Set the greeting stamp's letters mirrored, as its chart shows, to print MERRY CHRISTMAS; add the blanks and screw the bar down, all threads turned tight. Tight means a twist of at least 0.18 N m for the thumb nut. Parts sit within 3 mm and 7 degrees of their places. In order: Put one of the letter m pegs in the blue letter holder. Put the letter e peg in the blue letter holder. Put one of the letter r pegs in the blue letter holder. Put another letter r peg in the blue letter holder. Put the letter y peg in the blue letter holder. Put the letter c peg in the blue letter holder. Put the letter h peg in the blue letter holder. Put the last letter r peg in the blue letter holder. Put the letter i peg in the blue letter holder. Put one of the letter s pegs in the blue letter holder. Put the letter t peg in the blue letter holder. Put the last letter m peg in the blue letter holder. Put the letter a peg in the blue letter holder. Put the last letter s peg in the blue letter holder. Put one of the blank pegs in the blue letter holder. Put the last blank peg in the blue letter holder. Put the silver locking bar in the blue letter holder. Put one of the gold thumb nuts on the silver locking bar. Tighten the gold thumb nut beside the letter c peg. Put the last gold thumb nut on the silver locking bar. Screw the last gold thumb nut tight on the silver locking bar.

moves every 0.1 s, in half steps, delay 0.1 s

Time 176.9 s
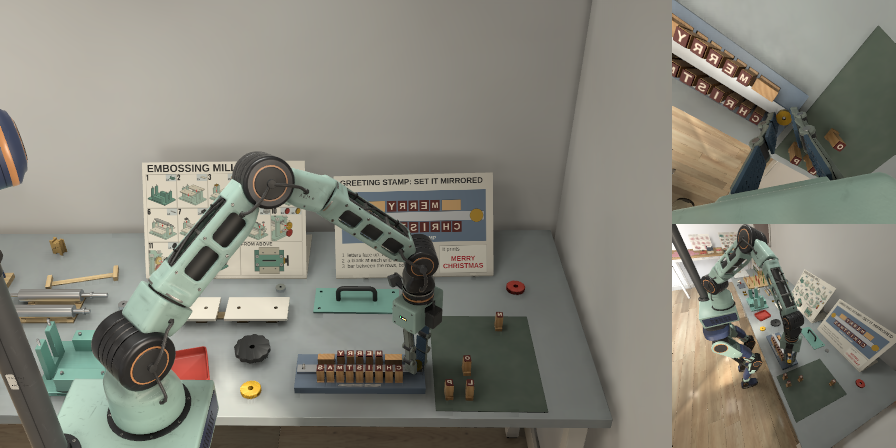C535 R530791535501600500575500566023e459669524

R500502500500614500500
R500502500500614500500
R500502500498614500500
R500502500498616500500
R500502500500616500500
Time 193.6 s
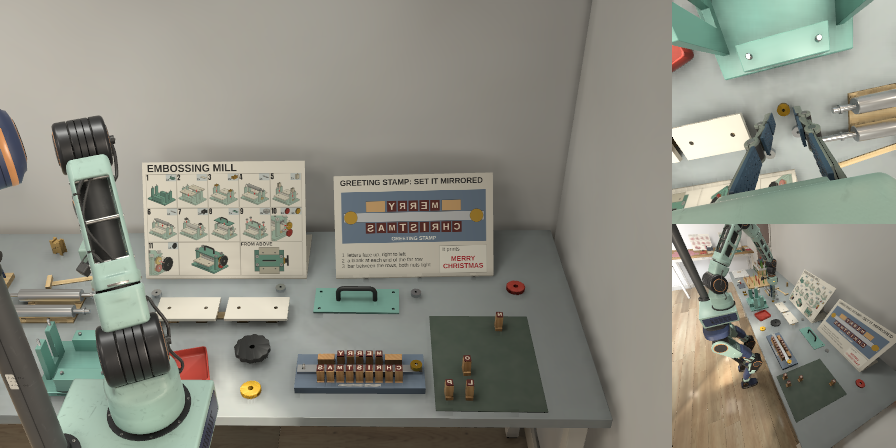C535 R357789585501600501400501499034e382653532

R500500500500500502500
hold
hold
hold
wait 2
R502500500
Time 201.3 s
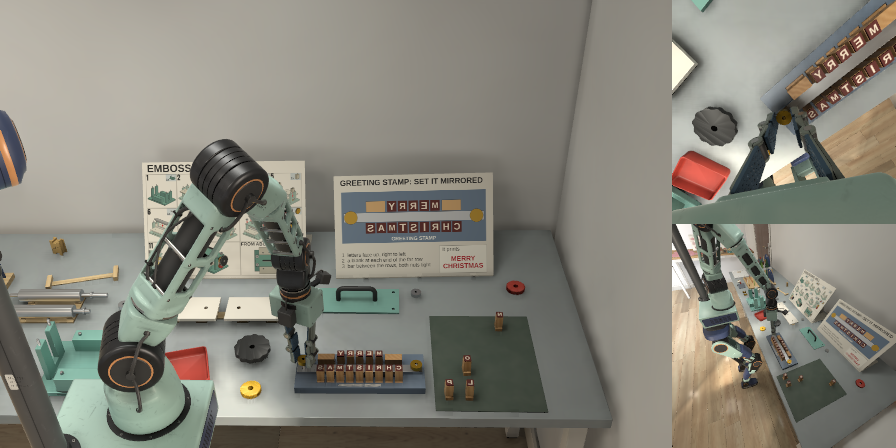C535 R469788538502600502589499455024e452646489

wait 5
R500502500
hold
R500504500
hold
hold
hold
hold
R500504498
hold
R498504500
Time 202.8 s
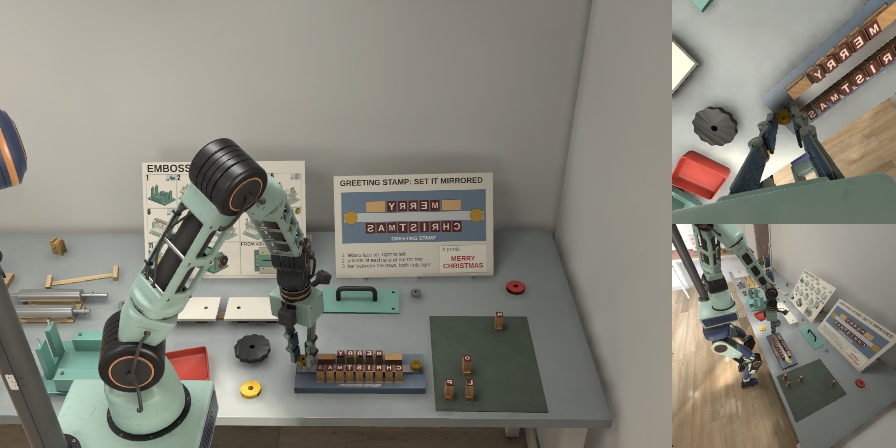C535 R469788538502600502589499455024e452646490

hold
hold
R498504502
R500504502
R502504502
hold
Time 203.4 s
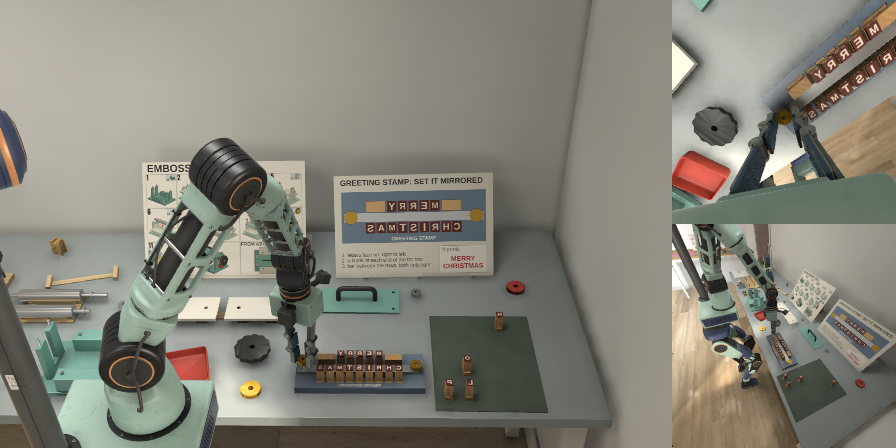C535 R469788538502600501589499455024e452646490

R502504500
R504504500
R504504499
R504504497
R500504496
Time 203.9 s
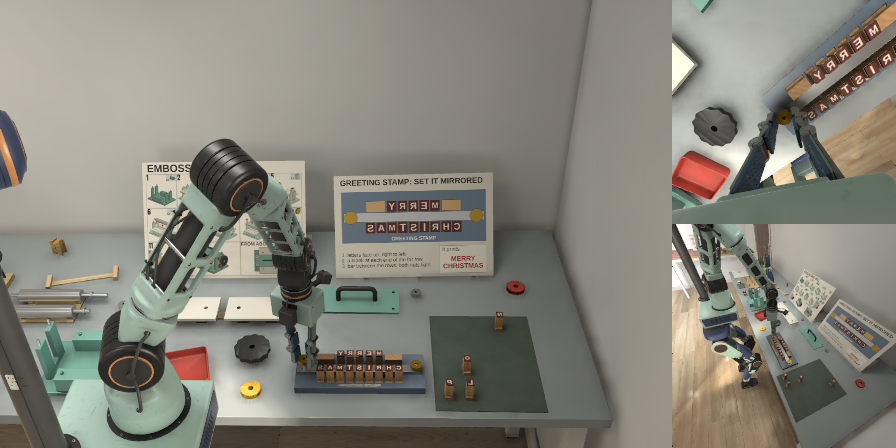C535 R469788538501600502589500455024e452646489

R499504496
R497504494
R495504495
R492504497
R498502500
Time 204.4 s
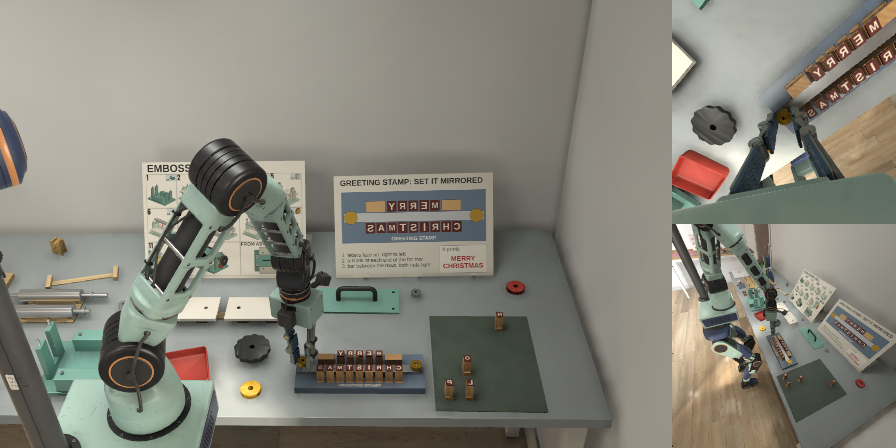C535 R469789537502600502589499455024e452646489

R500500500
R502502500
R502504500
R500504500
R500504500
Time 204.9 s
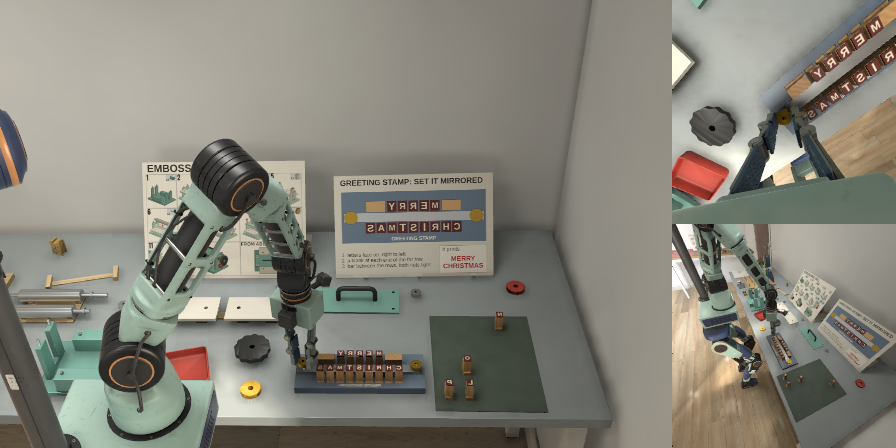C535 R469789537501600502589499455024e452646490

R500504500
R500504500
R500504500
R500504500
R500504500
R500506500
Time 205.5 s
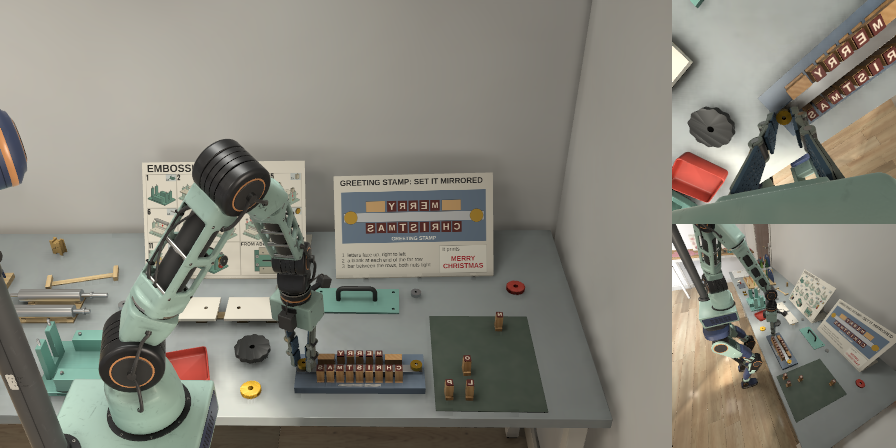C535 R469790537502600502589499455024e453647490

hold
R500504500
hold
hold
R500504500500500502500
R500500500500500500500
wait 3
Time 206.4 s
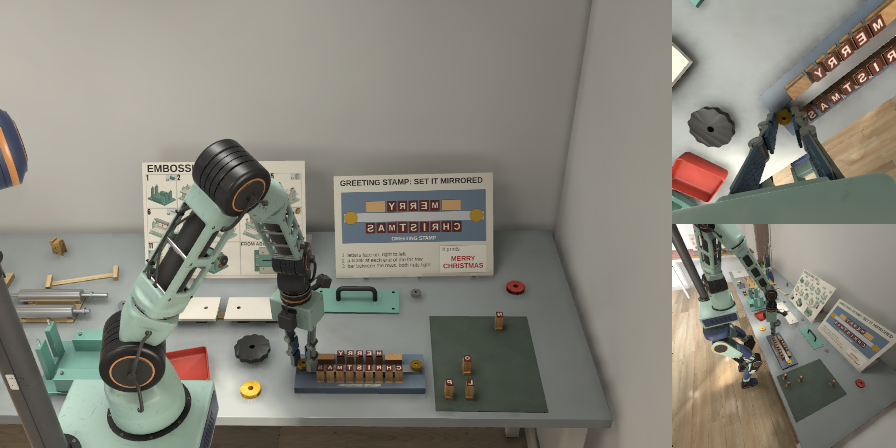C535 R469790537501600502589499455024e453647490

hold
R500500504498534500500e504504502
R501500506498572502500
R501500506500594502500
R499500506500608500500
